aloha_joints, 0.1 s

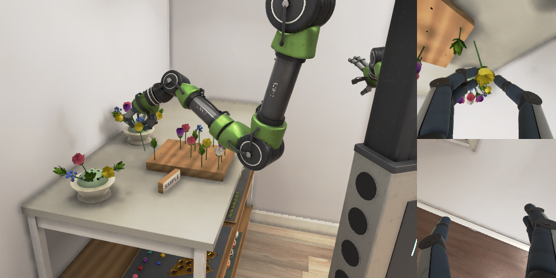R joints 17 -6 138 -12 -92 -19, 536 -381 1162, 94 -25 -22, 29 31 90, 126, tips 0 -75 146, 12 74 147, -12 74 147. L joints 32 4 112 -30 -66 -106, 532 533 1026, 56 17 -81, -9 99 15, 27, tips 0 21 145, 12 -23 146, -12 -22 147. Torso joints 708. Base. Camera -649 676 1471, 87 -30 -39, -31 -95 3
[0.552, 0.073, 1.956, -0.522, -1.146, -1.852, 0.21, 0.000, 0.021, 0.145, 0.012, -0.023, 0.146, -0.012, -0.022, 0.147, 0.300, -0.106, 2.414, -0.218, -1.609, -0.340, 1.00, 0.000, -0.075, 0.146, 0.012, 0.074, 0.147, -0.012, 0.074, 0.147, 0.708, 0.000, 0.000, 0.000]

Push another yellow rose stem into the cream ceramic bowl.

[0.732, 0.171, 1.897, -0.328, -1.231, -2.003, 0.09, 0.000, 0.015, 0.143, 0.012, -0.018, 0.145, -0.012, -0.016, 0.145, 0.300, -0.105, 2.414, -0.219, -1.610, -0.339, 1.00, 0.000, -0.075, 0.146, 0.012, 0.074, 0.147, -0.012, 0.074, 0.147, 0.708, 0.000, 0.000, 0.000]
